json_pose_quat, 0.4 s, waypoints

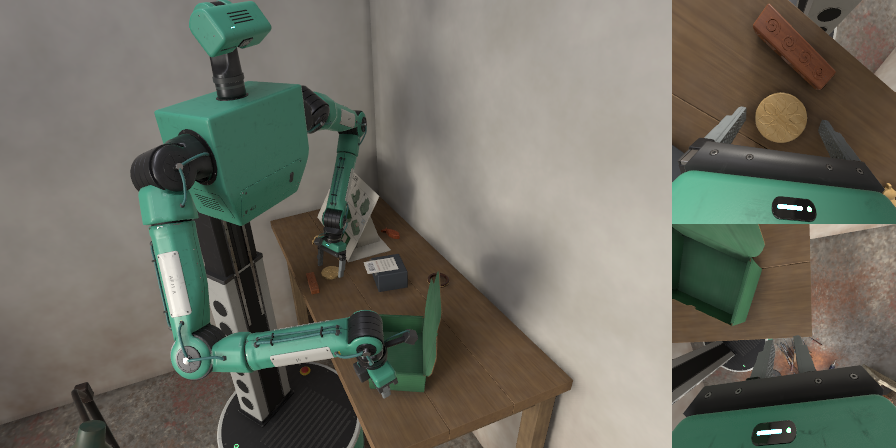R 539 -150 178, 1 22 -98, 86 -50 -10, 28. L 21 338 25, -4 -21 -98, -98 19 0, 108. Base. Camera 910 -731 1016, -54 68 -50, 81 57 -9
{"right": {"position": [0.539, -0.150, 0.178], "rotation": [0.091, -0.865, -0.489, -0.059], "gripper": 0.028}, "left": {"position": [0.021, 0.338, 0.025], "rotation": [0.085, 0.631, -0.768, 0.069], "gripper": 0.108}, "base": [0.000, 0.000, 0.000]}

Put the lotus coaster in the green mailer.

{"right": {"position": [0.540, -0.150, 0.178]}, "left": {"position": [0.022, 0.338, 0.016], "rotation": [0.085, 0.632, -0.767, 0.069]}}
